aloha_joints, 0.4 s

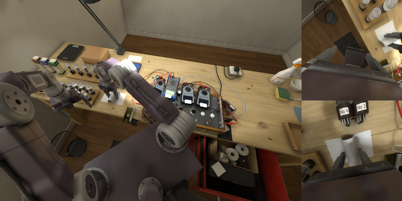R joints -15 67 59 4 56 56, 531 -44 823, -4 5 -100, -69 -72 -1, 50. L joints -5 33 97 0 50 5, 458 154 948, 0 0 -100, 0 -100 0, 110. Torso joints 652. Camera -1 -34 1551, 43 -27 -86, -53 -85 0
[-0.085, 0.575, 1.688, 0.000, 0.879, 0.085, 1.00, -0.262, 1.164, 1.035, 0.077, 0.972, 0.984, 0.46, 0.652]

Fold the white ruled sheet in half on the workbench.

[-0.085, 0.576, 1.688, 0.000, 0.879, 0.085, 1.00, -0.263, 1.139, 1.038, 0.074, 0.997, 0.989, 0.31, 0.652]
